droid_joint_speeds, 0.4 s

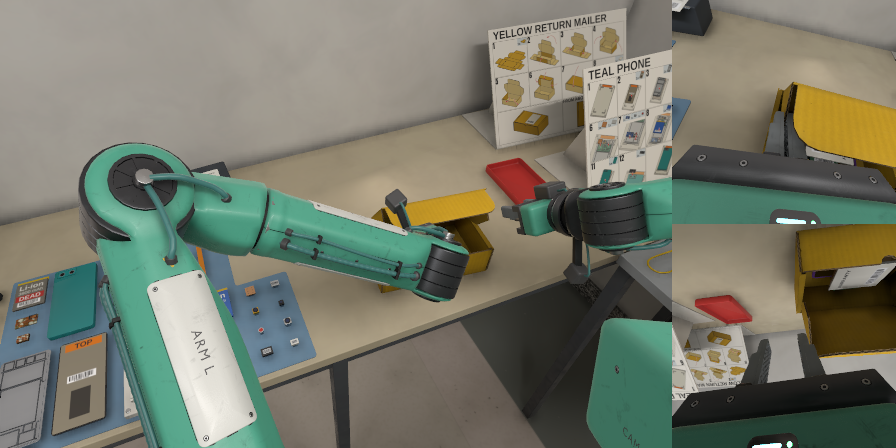R joints 134 43 -125 131 -123 60 88, 579 -170 162, 78 7 -62, -15 99 -7, 34. L joints 123 20 -118 124 51 -82 122, 586 68 128, 84 12 -53, 17 -98 5, 2. Torso joints 453. Base. Camera 63 209 687, 71 -7 -70, -13 -99 -3

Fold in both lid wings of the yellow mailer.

[0.13, -0.10, 0.12, -0.48, 1.33, 0.02, -1.97, 0.59, -0.07, -0.10, -0.15, 0.11, -0.40, -0.19, 0.22, 1.00, 0.001, 0.000, 0.000, 0.000]
